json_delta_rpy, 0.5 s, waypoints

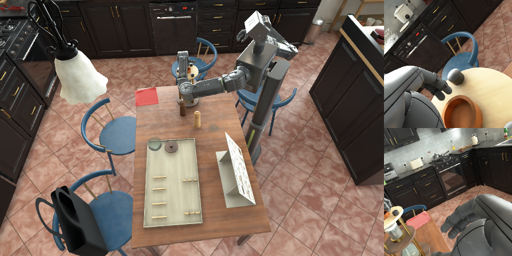R 301 -342 448, 8 86 -50, 100 -9 0, 27, tips 13 20 105, 18 59 106, 3 59 106, -11 60 102, -23 61 92. L 525 80 363, 0 0 -100, -47 88 0, 62, tips 13 -2 105, 20 -77 106, 5 -77 105, -9 -34 55, -18 -33 49. Base. Camera -268 1220 1516, 32 -49 -81, -84 -55 0

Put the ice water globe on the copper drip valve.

{"right": {"position": {"x": 0.1, "y": 0.1, "z": 0.0}, "thumb": {"thumb_x": -0.1, "thumb_y": 0.0, "thumb_z": 0.0}, "ring": {"ring_x": 0.0, "ring_y": -0.7, "ring_z": -0.1}, "little": {"little_x": 0.0, "little_y": 0.1, "little_z": 0.0}}, "left": {"position": {"x": 0.2, "y": -0.1, "z": 6.5}, "rotation": {"roll": 0.0, "pitch": 0.1, "yaw": 0.0}, "grip": 0.91, "thumb": {"thumb_x": 0.0, "thumb_y": 9.0, "thumb_z": -1.0}, "index": {"index_x": 0.0, "index_y": -11.0, "index_z": -3.0}, "middle": {"middle_x": 0.0, "middle_y": -6.0, "middle_z": -1.0}, "ring": {"ring_x": 0.0, "ring_y": 1.0, "ring_z": 4.0}, "little": {"little_x": 0.0, "little_y": 1.0, "little_z": 1.0}}, "base": {"forward": -0.1, "left": 0.1, "turn_left": 0.0}}
